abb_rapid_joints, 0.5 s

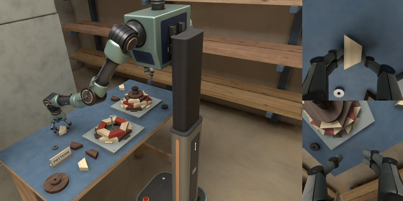R joints -8 21 123 23 -112 43, 362 -300 182, 0 0 -100, 86 -51 0, 48, tips 0 -33 146, 12 32 147, -12 32 147. L joints 24 17 53 23 -72 38, 553 365 28, 13 -11 -99, -64 -77 0, 36, tips 0 27 145, 12 -26 146, -12 -26 147. Torso joints 931. Base. Camera -617 961 883, 53 -68 -50, -81 -59 -6
T_ROB_R: MoveAbsJ [-7.5,21.1,122.7,22.9,-112.5,42.8], vmax, fine, tool0;
T_ROB_R: g_MoveTo 47.7;
T_ROB_R: Set_thumb [0.0,-32.8,145.6];
T_ROB_R: Set_index [11.5,31.9,146.7];
T_ROB_R: Set_middle [-11.5,31.9,146.7];
T_ROB_L: MoveAbsJ [23.7,16.6,53.5,23.3,-72.0,38.0], vmax, fine, tool0;
T_ROB_L: g_MoveTo 36.0;
T_ROB_L: Set_thumb [0.0,26.9,145.3];
T_ROB_L: Set_index [11.5,-26.4,146.2];
T_ROB_L: Set_middle [-11.5,-26.0,146.5];
Set_torso [930.8];
Set_base [0.0,0.0,0.0];

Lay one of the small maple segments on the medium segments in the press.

T_ROB_R: MoveAbsJ [-7.5,21.1,122.6,22.9,-112.4,42.9], vmax, fine, tool0;
T_ROB_R: g_MoveTo 48.1;
T_ROB_R: Set_thumb [0.0,-32.2,145.7];
T_ROB_R: Set_index [11.5,32.2,146.8];
T_ROB_R: Set_middle [-11.5,32.4,146.7];
T_ROB_L: MoveAbsJ [2.1,18.9,90.1,24.8,-84.0,53.1], vmax, fine, tool0;
T_ROB_L: g_MoveTo 20.6;
T_ROB_L: Set_thumb [0.0,18.1,142.8];
T_ROB_L: Set_index [11.5,-19.9,144.6];
T_ROB_L: Set_middle [-11.5,-18.3,144.7];
Set_base [0.1,0.0,0.0];
